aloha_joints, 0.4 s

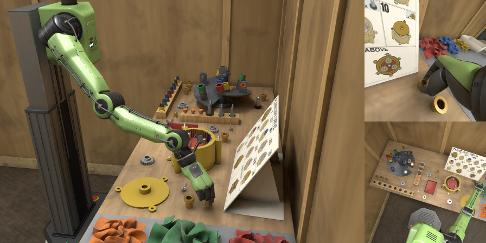R joints 40 22 39 -45 47, 662 -433 37, 16 13 -98, 62 -79 0, 5, tips 15 33 124, 15 62 125, 6 44 64, -10 42 56. Torso joints 759. Base. Camera 763 -1375 782, -17 88 -44, 98 18 -2
[0.692, 0.380, 0.675, -0.791, 0.818, 0.06, 0.015, 0.033, 0.124, 0.015, 0.062, 0.125, 0.006, 0.044, 0.064, -0.010, 0.042, 0.056, 0.759, 0.000, 0.000, 0.000]

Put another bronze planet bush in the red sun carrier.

[0.616, 0.345, 1.039, -1.073, 0.783, 0.00, 0.016, 0.043, 0.121, 0.016, 0.052, 0.122, 0.006, 0.045, 0.062, -0.010, 0.043, 0.055, 0.759, 0.000, 0.000, 0.000]
